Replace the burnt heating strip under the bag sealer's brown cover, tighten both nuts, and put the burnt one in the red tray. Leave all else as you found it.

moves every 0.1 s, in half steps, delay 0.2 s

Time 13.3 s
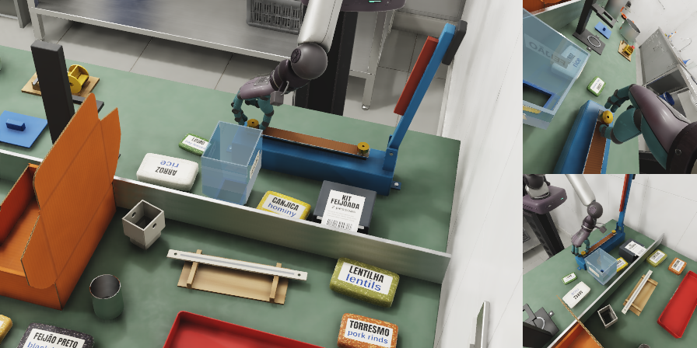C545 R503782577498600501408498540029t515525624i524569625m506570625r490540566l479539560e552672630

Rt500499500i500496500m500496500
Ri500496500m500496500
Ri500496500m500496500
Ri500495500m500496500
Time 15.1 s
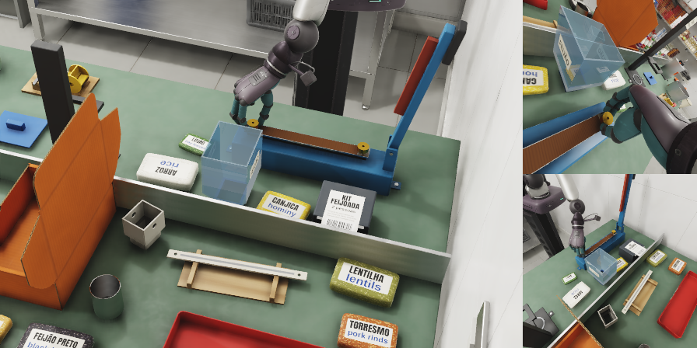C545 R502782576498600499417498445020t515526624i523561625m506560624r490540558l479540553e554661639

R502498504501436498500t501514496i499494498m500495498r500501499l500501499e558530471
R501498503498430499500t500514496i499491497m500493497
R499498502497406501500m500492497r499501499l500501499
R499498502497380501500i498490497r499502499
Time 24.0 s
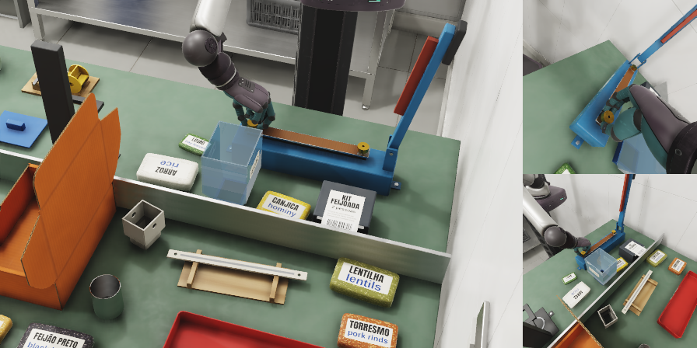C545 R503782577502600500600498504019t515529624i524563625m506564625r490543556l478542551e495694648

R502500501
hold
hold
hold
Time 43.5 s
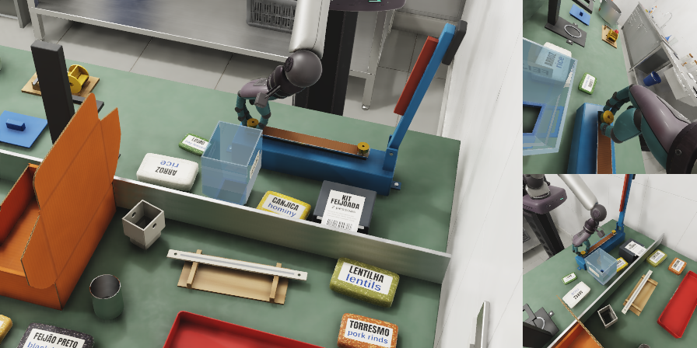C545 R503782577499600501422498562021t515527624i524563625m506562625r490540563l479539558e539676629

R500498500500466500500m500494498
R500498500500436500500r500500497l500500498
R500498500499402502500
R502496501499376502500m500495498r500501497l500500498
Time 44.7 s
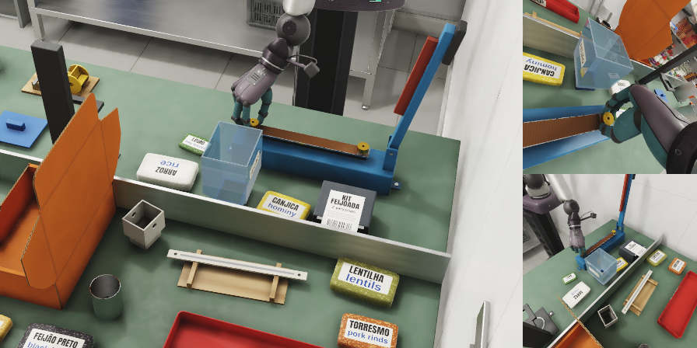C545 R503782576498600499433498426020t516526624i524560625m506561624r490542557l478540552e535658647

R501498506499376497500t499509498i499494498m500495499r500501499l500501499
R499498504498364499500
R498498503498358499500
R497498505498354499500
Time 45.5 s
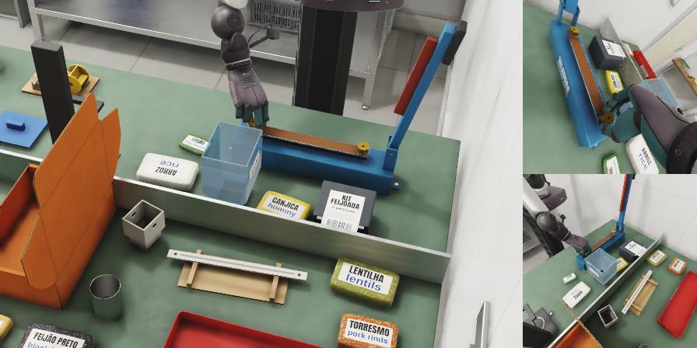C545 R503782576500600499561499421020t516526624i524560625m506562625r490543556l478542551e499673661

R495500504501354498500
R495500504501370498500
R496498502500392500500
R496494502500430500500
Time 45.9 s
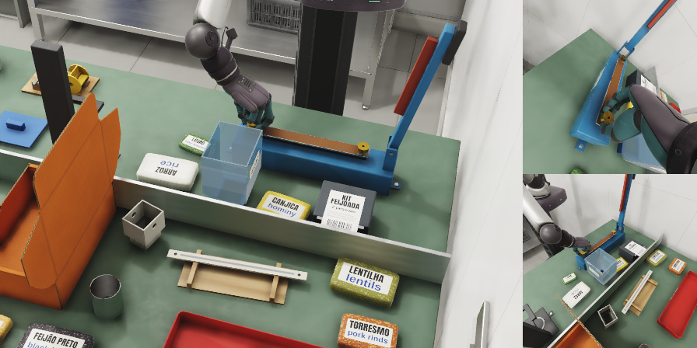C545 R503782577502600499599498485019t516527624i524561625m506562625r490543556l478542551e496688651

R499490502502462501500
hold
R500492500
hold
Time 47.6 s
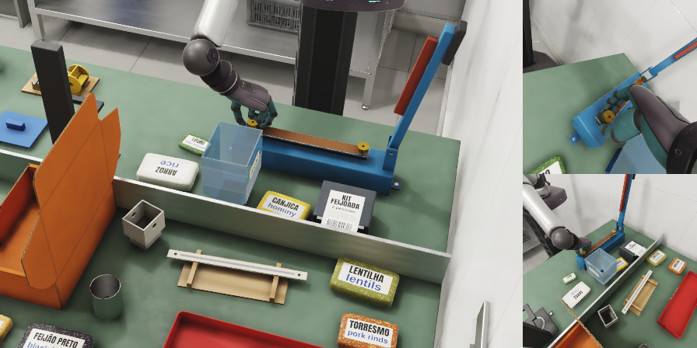C545 R503782577502600501599498516029t515525624i524569625m507570626r490541558l478540553e498694644

Rr500500502l500499504
Rr500500502
R503498502r500500502l500500502
Rr500500502
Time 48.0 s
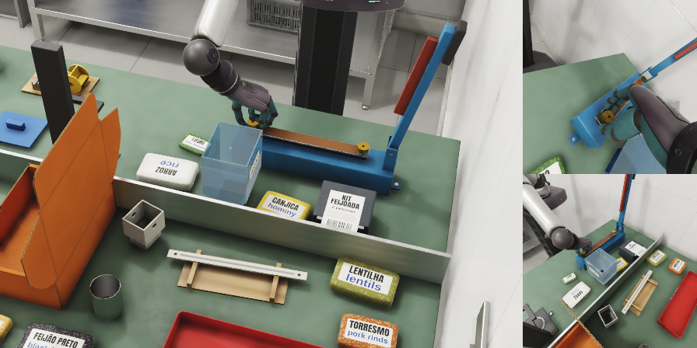C545 R503782577502600501599498516029t515525625i524569625m507570626r490540562l478539558e499693644

Rr500500502
Rr500500502
hold
hold
R502498501500502500500
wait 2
R501498503500516500500
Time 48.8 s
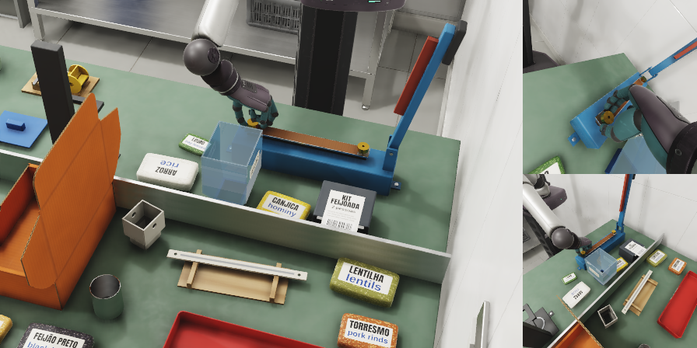C545 R503782577502600501599498516029t515525625i524569625m507570626r490540566l478539560e499693644

R501498503500540500500
R501498503500572500500
R501498503499604502500
R503498502497626501500
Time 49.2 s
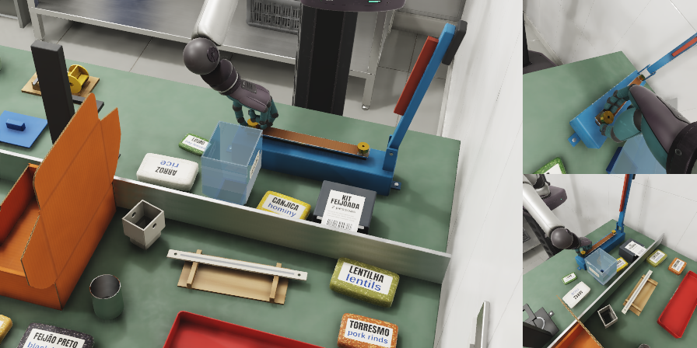C545 R503782577502600501600498505029t515525625i524569625m507570626r490540566l478539560e497691647

R502498504498640499500
R502498504498644499500
R499498504500646500500
R501498503500648500500
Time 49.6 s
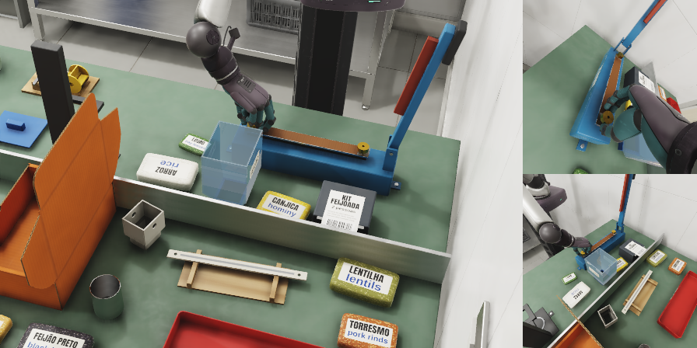C545 R503782576501600499584499446030t515525625i524569625m507570626r490540566l478539560e496678659

R501498503500648500500
R501498506499646502500
R501498506499640502500
R501498506499630502500e646442427
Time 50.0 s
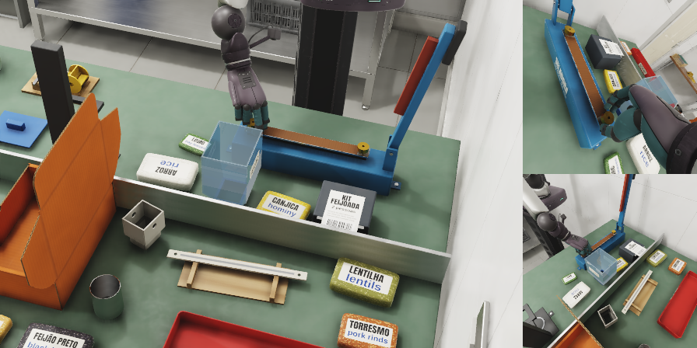C545 R503782576501600499523499403030t515525625i524569625m507570626r490540566l478539560e505666662

R499496504501616503500e662456416
R498496503499604504500
R497492501499598504500e646488430
R498494499498606503500e603504444
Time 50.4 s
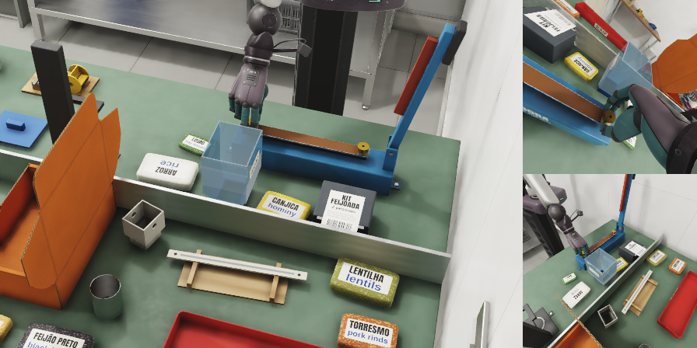C545 R503782577501600499458499409030t515525625i524569625m507570626r490540566l478539560e526658651

R500494500499622502500
R503498502500634500500
R507502504503642499500
R511502502504646498500t502502499
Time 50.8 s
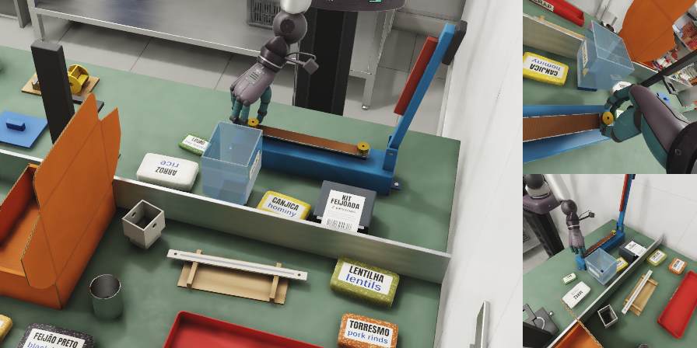C545 R502781576498600497416497446031t514523625i524569625m507570626r490540566l478539560e539659644

R509502504504644498500
R511502502502632497500t502502499
R509502501501612498500t502502499
R507500500501576498500
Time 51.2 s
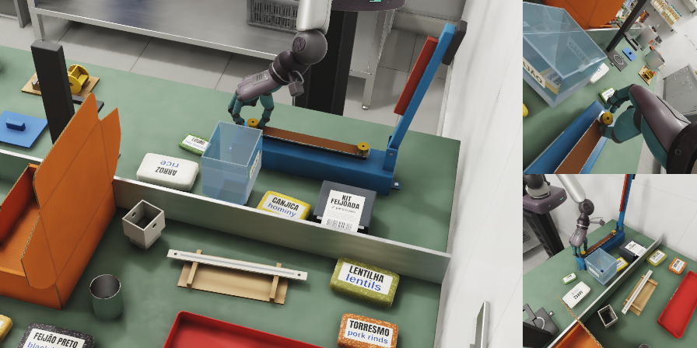C545 R502782577498600500402498518031t515524624i524569625m507570626r490540566l478539560e540668635

R506500499501544498500
Rt499500501
Rt499499501
hold
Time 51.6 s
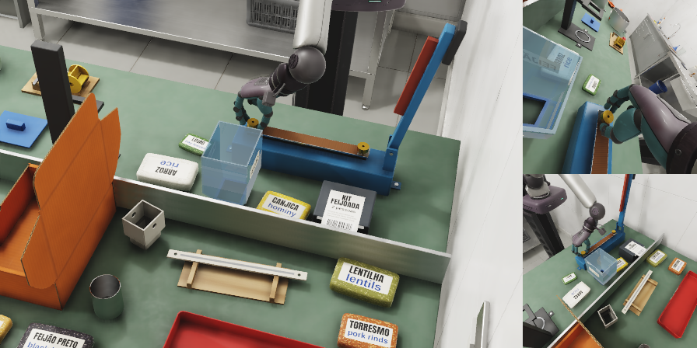C545 R503782577498600501417498556029t516525624i524569625m507570626r490540566l478539560e539674630

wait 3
R499498502
R496498502
hold
hold
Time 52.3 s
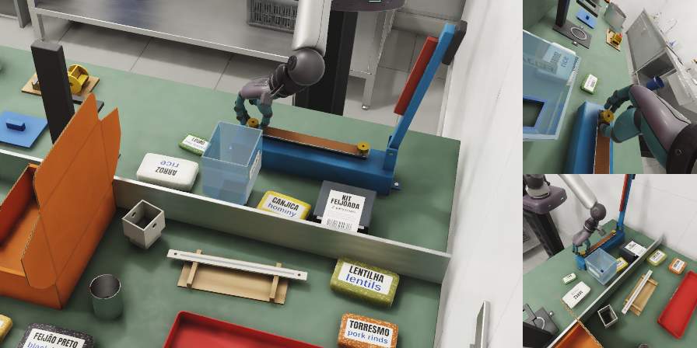C545 R503782577499600501418498557030t515524624i524569625m507570626r490540566l478539560e539675630

hold
hold
Rt500505500i500495500m500494500
hold
Rt500505500i500495500m500494500
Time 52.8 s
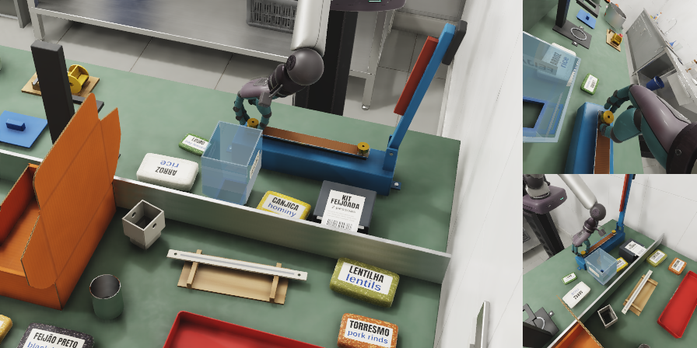C545 R503782577499600501418498557030t515525624i524569625m507570626r490540566l478539560e539675630

R501500503t499500500i500495500m500494500
Rt500499500i500495500m500499499
Rt500503499i499499499m500497498
Rt500509498i499499499m500496498r500500499l501500499
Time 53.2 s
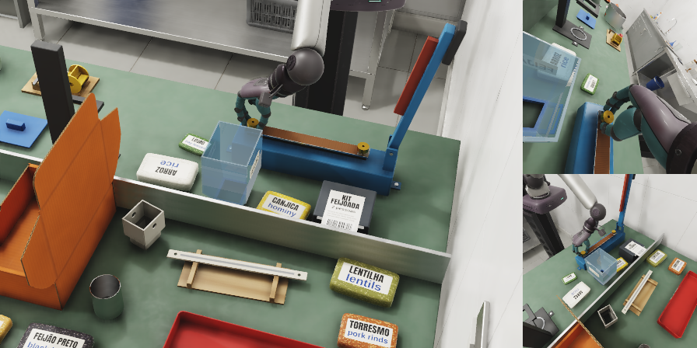C545 R503782577499600501418498557022t515526625i524563626m507564627r490540566l478539560e539675630

Rt501513497i499497499m499494498r500500497l501500497
R502498501500496500500t500510498m499495499
R501498503500476500500r500500497l501500497
R501498503500450500500m500495498r500500497l501501497e514470519
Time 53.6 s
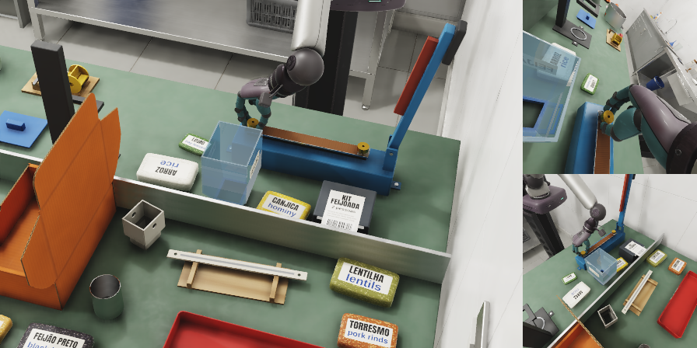C545 R503782577499600501418498557020t516528624i524563626m506563626r490540563l479539557e539675630

R499498502499416502500
R499498502499386502500r500500497l500500498
R499498502499368502500l500500498
R501498503500358500500t497511497i499496498r500501497l500500498
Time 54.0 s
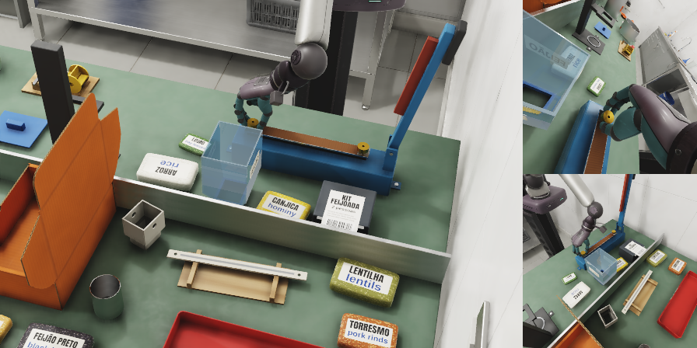C545 R503782576498600500404498526020t517528625i524563626m506563625r490540560l479540554e540669634

R501498503500356500500t496513496m500495498l500501498
R501498506500358500500t495513496e498456547
R501500510500370500500t493512497i500499500m500494498r499501499l500501499
R500502514503386499500t492511497i500498500l500501499e443482546
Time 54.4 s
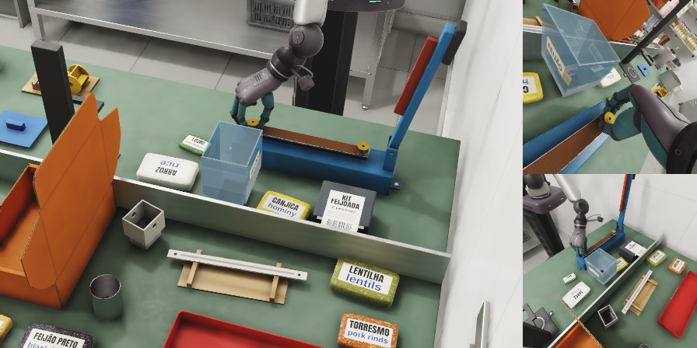C545 R503782575498600498411497455016t520529624i523559624m506562625r490541557l479540552e539660643

R499502516504400498500t490510497r500501499e395496559
R496502514504404498500t489507498r500501499l500501499e355510576
R491498513501396498500t494505498
R489496509498384499500r500501499
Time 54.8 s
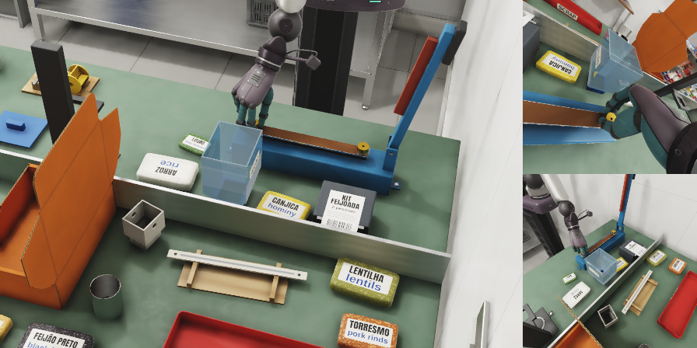C545 R504782576499600499450499414010t523536623i523558624m506565626r490542556l478541551e529658650

R488496507497372501500
R489496505497364501500
R487494505497358501500
R484494506497358501500
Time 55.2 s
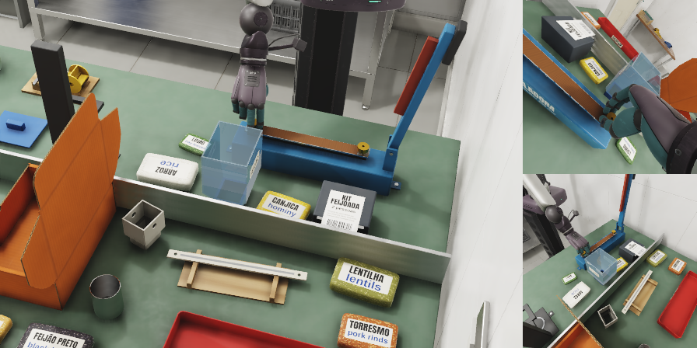C545 R505782576500600499510499401007t524539622i523558624m506564626r490543556l478542551e507665661

R481496504498372499500t492502500i500499500m500493498
R479494503498396499500m500494498
R480490501498432499500i500498500m500494498
R481488499t490499501m500493498
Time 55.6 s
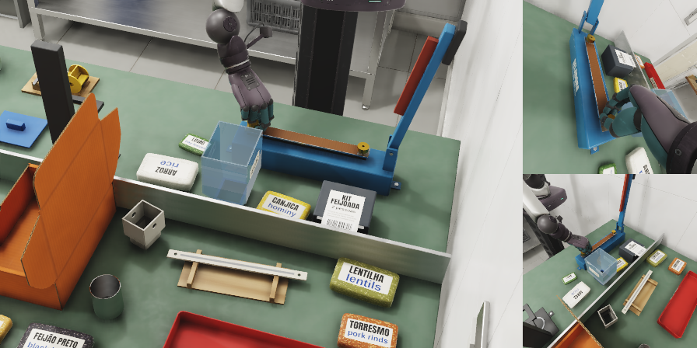C545 R505782577501600500572499430000t526543621i523557624m506560625r490543556l478542551e497676661

R482488498i500498500
R483490496499496502500t490498501i500497499m500492497
hold
Rt490498501i499496499
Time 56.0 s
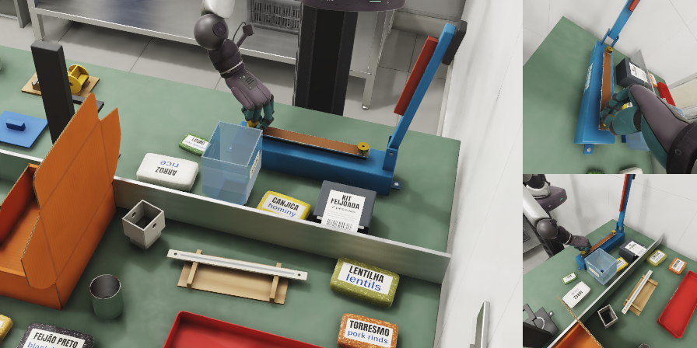C545 R505781578502600500582498443000t526546620i523557625m506561626r490543556l478542551e496678659

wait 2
R483500496t492497502i500497499
R483504496t491492503i500501500m499496498r500499502l500499501
R483506496t490484504i501508501m500503499r500498506l501499503
Rt489478504i500511501m500508499r500497507l501498508
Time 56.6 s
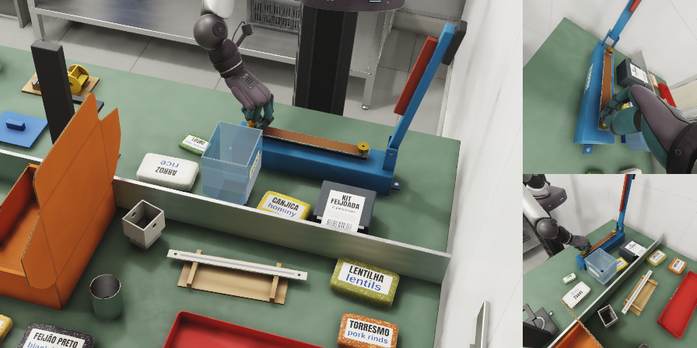C545 R505781577502600500582498443000t526546620i523557625m506561626r490542556l478542551e496679659

Rt488476504i500510500m500508499r500499507l500498505
Rt486472505r500500505l500499502
Rt483469505m500502500l500500502
Rt481466505
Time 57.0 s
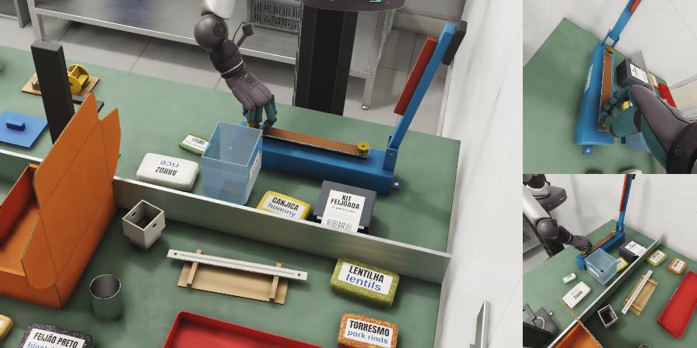C545 R506781577502600500582498443011t526543619i523569625m506569625r490540564l478539557e496679659

Rt479464504
Rt477462503l500500501
R472506498496506502500t476460502
Rt475460502
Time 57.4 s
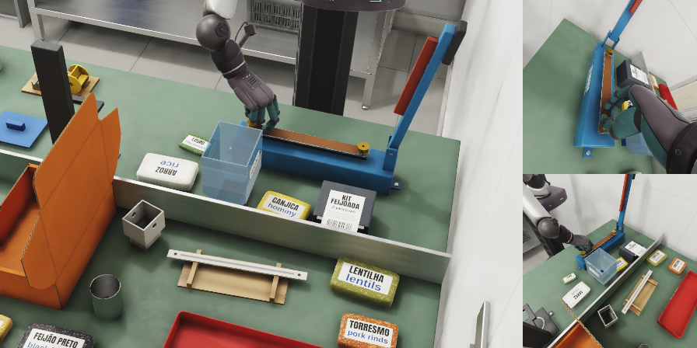C545 R507781577502600500583498444015t523539620i523569625m506570625r490540566l478539559e496679659

R468506498498510503500t475460501
R466508497498530503500t474460500
R465508498498556503500t473460499
R465508498498592503500t472460498
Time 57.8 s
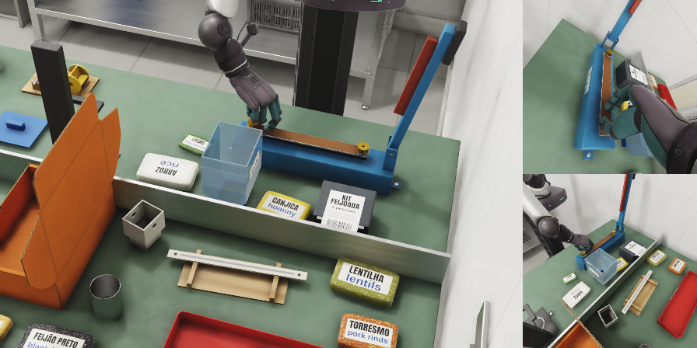C545 R508781577503600500580498440019t521536621i523569625m506570625r490540566l478539559e497678659

R464510500498618503500t473460498
R463510502499638504500
R463510504501644503500t476462497
R486502503498638499500t501498500
